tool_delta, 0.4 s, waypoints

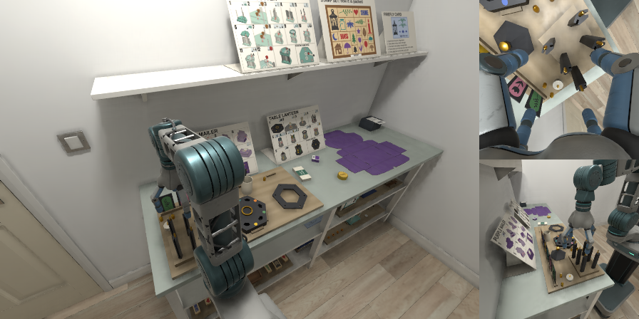R -212 538 497, 1 100 -1, -85 0 -53, 126, tips 0 -72 158, 74 0 158, 0 74 158, -74 0 158. Base. Camera 751, 0 58 81, 100 0 0

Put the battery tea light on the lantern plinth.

R478520523500499483468t500519500i483500500m500483500r517500500 B500500500
